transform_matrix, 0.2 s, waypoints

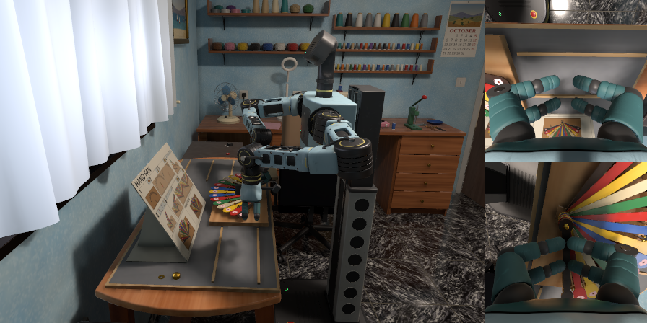R 307 -7 73, 9 3 -100, 94 33 10, 1, tips 19 -8 108, 19 9 108, -19 10 108, -19 -9 108. L 324 360 113, 0 0 -100, 0 100 0, 14, tips 19 15 109, 19 -15 109, -19 -15 109, -19 15 109. Base. Camera 320 1376 662, 3 -95 -32, -100 -3 1
right matrix: -0.334 0.938 0.091 0.307 0.943 0.332 0.031 -0.007 -0.001 0.096 -0.995 0.073; gripper: 0.001; thumb: 0.019 -0.008 0.108; index: 0.019 0.009 0.108; middle: -0.019 0.010 0.108; ring: -0.019 -0.009 0.108
left matrix: -1.000 -0.003 -0.004 0.324 -0.003 1.000 0.000 0.360 0.004 0.000 -1.000 0.113; gripper: 0.014; thumb: 0.019 0.015 0.109; index: 0.019 -0.015 0.109; middle: -0.019 -0.015 0.109; ring: -0.019 0.015 0.109
base: 0.000 0.000 0.000

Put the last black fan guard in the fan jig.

right matrix: -0.342 0.935 0.093 0.307 0.940 0.341 0.032 -0.007 -0.002 0.098 -0.995 0.073; gripper: 0.005; thumb: 0.019 -0.011 0.108; index: 0.019 0.012 0.108; middle: -0.019 0.013 0.108; ring: -0.019 -0.012 0.108
left matrix: -1.000 0.002 0.000 0.324 0.002 1.000 0.003 0.360 0.000 0.003 -1.000 0.114; gripper: 0.015; thumb: 0.019 0.016 0.109; index: 0.019 -0.016 0.109; middle: -0.019 -0.016 0.109; ring: -0.019 0.016 0.109
